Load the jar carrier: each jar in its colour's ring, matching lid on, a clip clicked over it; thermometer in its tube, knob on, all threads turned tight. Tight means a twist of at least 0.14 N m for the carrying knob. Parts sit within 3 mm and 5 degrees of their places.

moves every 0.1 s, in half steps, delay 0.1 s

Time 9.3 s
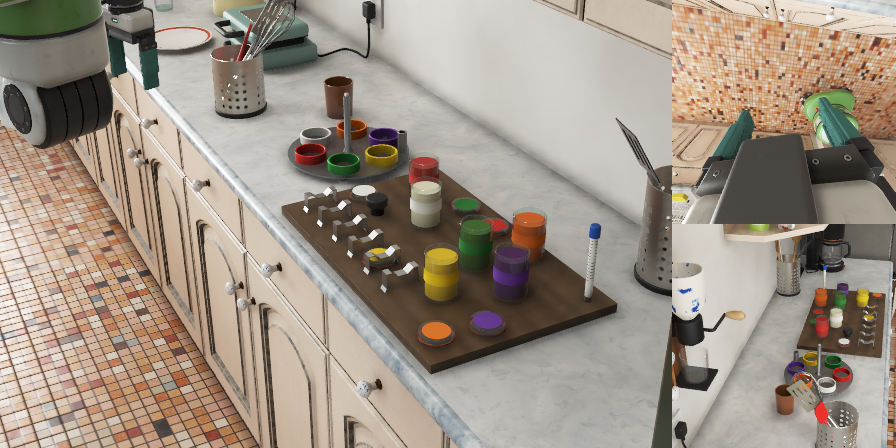C529 R405661692500600500568500426094e351625634

hold
R500504500
R500518500e500518500
R500536500e500536500
R500548500e500548500
R500548500e500548500
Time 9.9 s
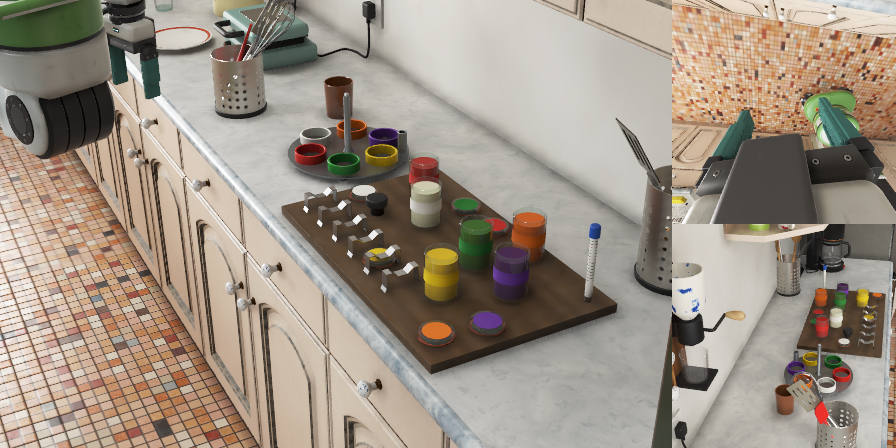C529 R405667692500600500568500426094e351629634

R500544500e500546500
R500534500e500538500
R501516498e500520500
hold
hold
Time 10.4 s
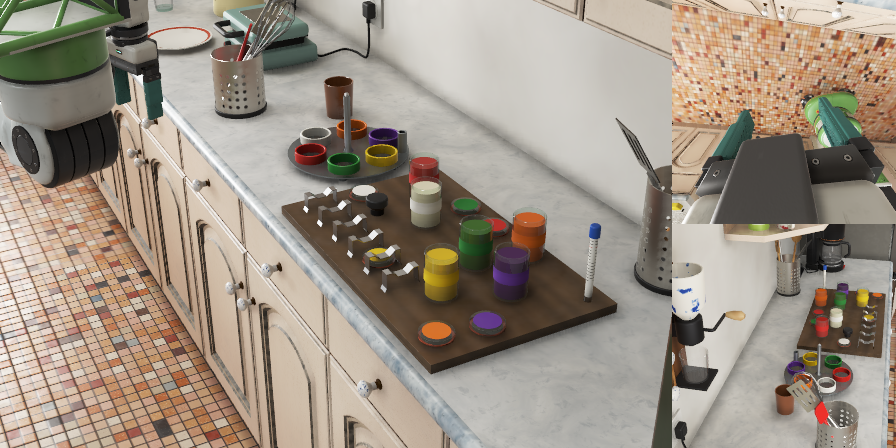C529 R406676692500600500568500426094e351639634

hold
hold
hold
B502502498
B507507495
B513513491
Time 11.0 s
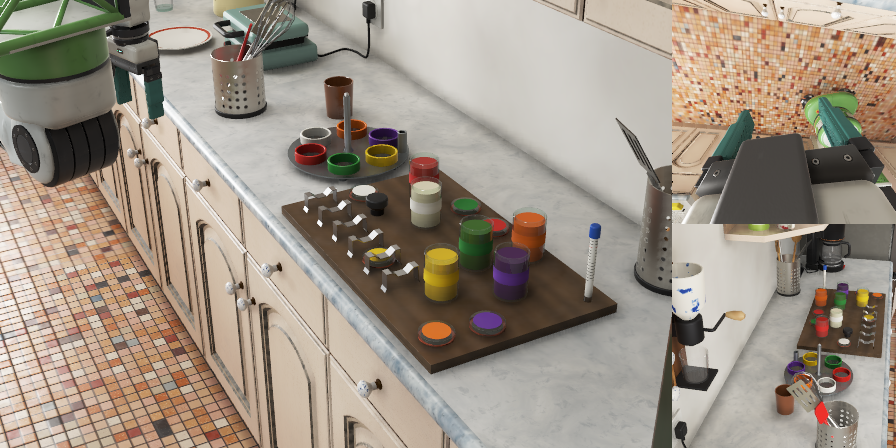C529 R406675693500600500567500426094e352639634

B518518487
B523523483
B528527480
B532531477
R500500500 B536534474
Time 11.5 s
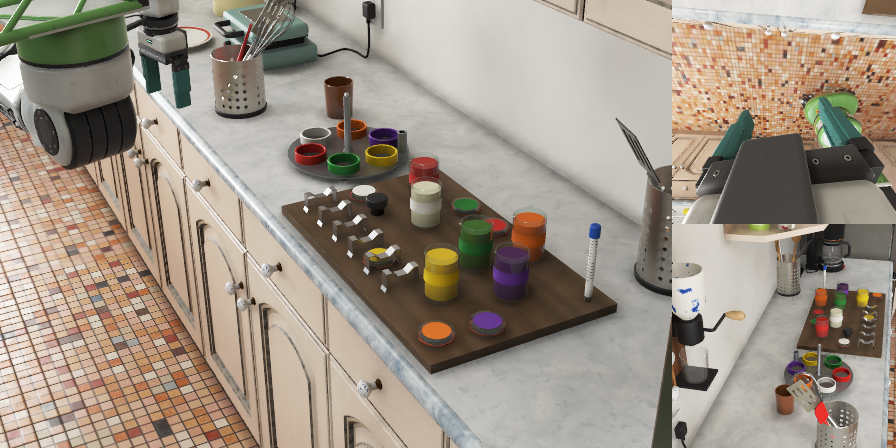C529 R419676706500600500562500422094e360639650

B538536472
B540538471
B541539471
B540539471
B539537472
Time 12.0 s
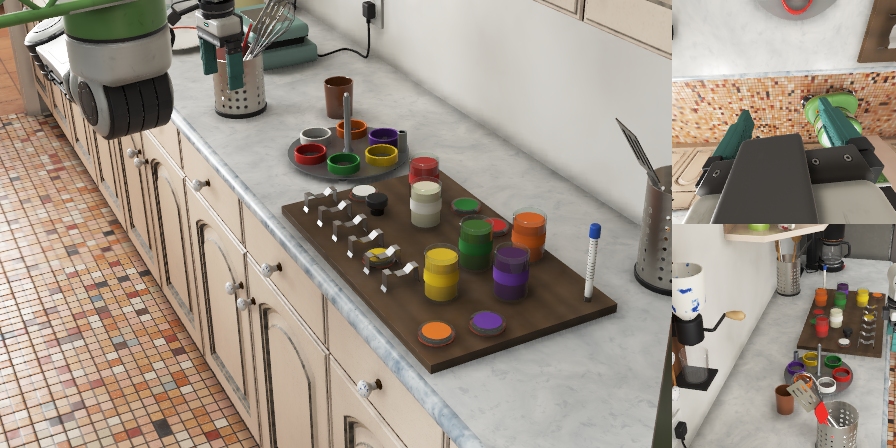C529 R444676727500600500553500415094e378639677

B538536473
B535534474
B531530477
B527526480
B523522483
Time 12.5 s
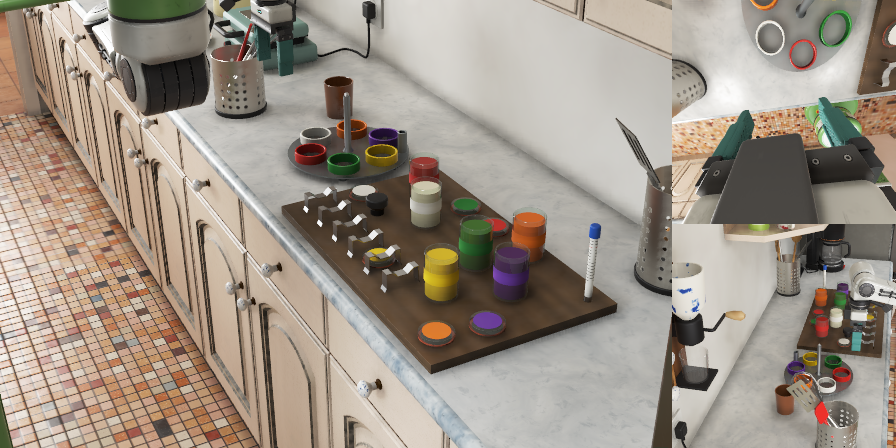C529 R468676743500600500545500411094e398639701

B518518487
B512512491
B506506495
hold
hold
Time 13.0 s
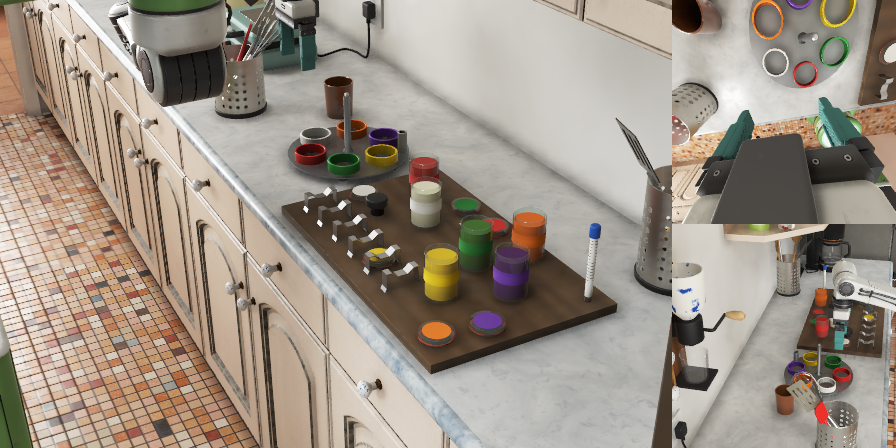C529 R477676749500600500541500409094e408639710

hold
hold
R512504479500500500475e497484501
R528510456e497478501
R544514433e507490504
R554518417e513508504
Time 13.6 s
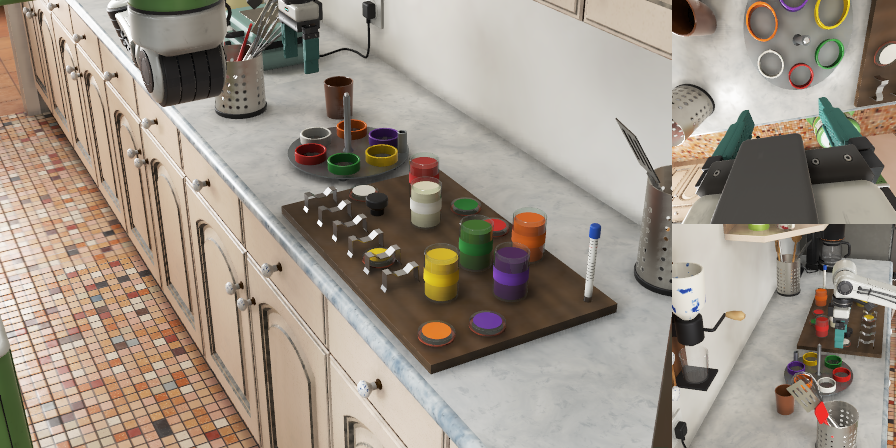C529 R480677744500600500542500409094e407637710

R557520410e523516507
R558518408
R560520409
R560522409e544514510
R557520410e550500511
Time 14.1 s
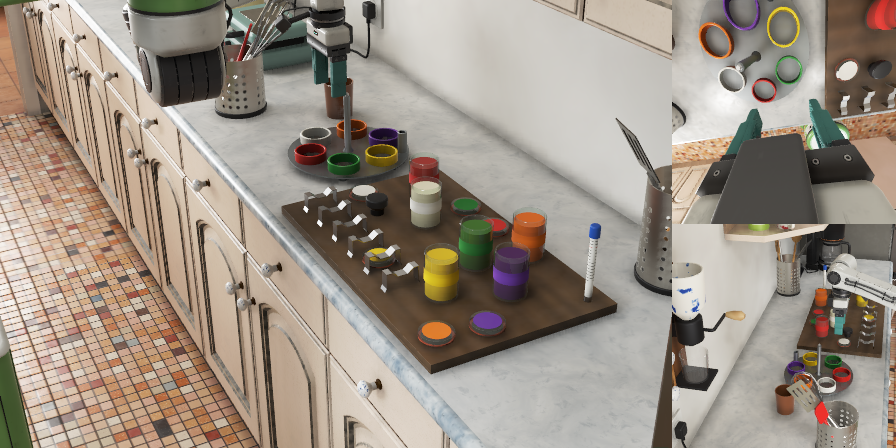C529 R495682721500600500542500409069e415641712

R557520410e555502511
R560520409e566508510
R560520409e569502509
R558520408e575502506
R557520410e581494504
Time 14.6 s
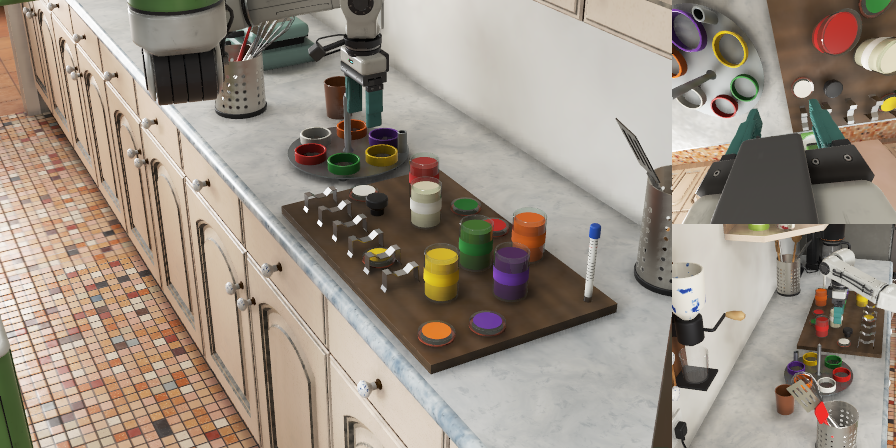C529 R510688697499600500541500409069e431641715

R559520411e585498499
R559520411e590508493
R557522410e594516486
R556522414e591514482
R548522425e579514481
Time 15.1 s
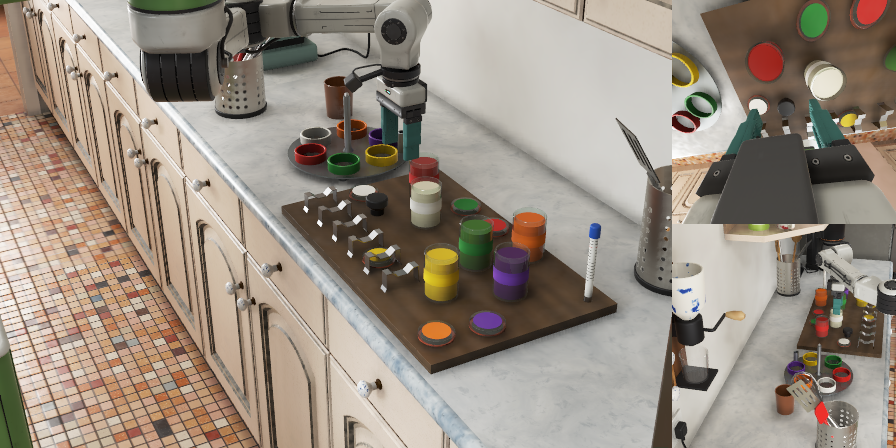C529 R526693673499600500542500409069e455642713

R538522441e560514482
R522516464
R511510483
R504506495
R503502499
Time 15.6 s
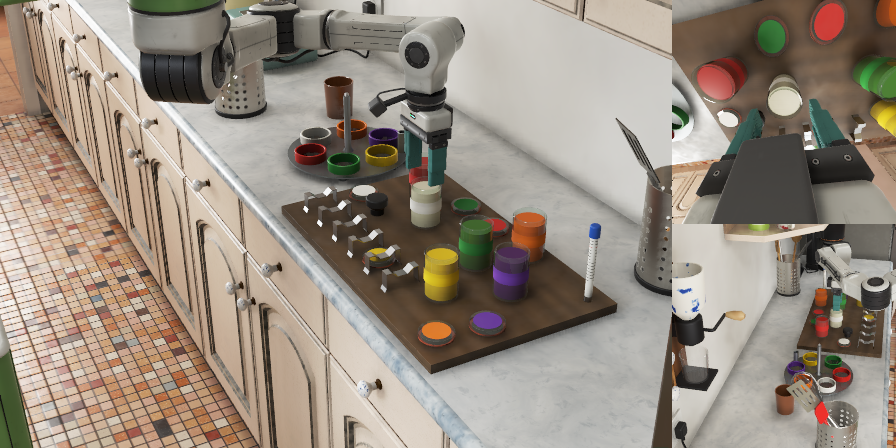C529 R534698659499600500542500409069e469645709

hold
hold
hold
R499522502501500498500
R499546502
R499560502
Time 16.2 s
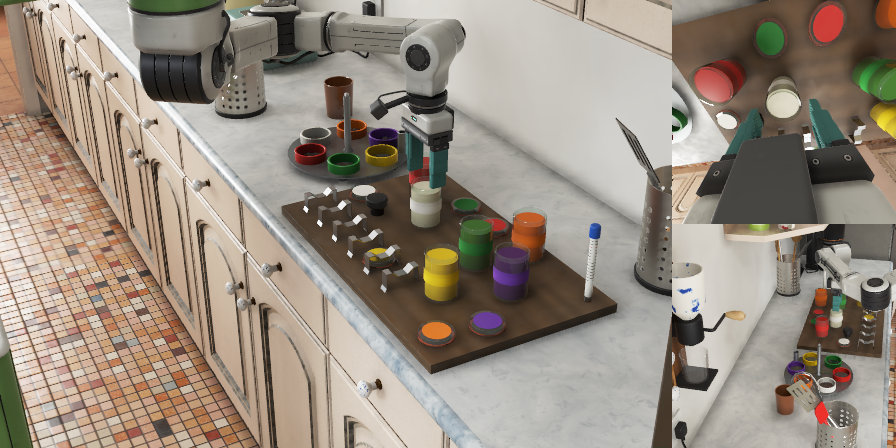C529 R535700659500600500542500409069e469646709

R500558500
R500542500
R500524500
hold
hold
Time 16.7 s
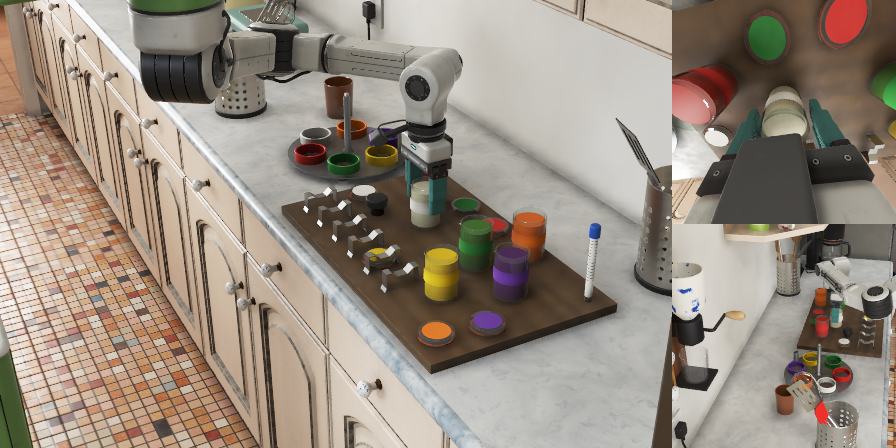C529 R535713660500600500541500409069e467654708

hold
hold
R500500500500500500460
R500500500500500500460
R500500500500500500460
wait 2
R500498500500500500460
